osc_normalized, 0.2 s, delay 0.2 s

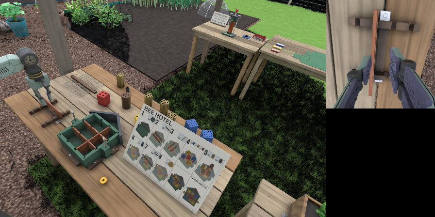R 730 -61 122, -1 0 -100, -74 68 1, 28. Base. Camera -100 -503 821, 71 -18 -68, -15 -98 10

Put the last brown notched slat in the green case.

[0.006, 0.005, -0.004, 0.000, 0.000, 0.000, 0.53, 0.000, 0.000, 0.000]
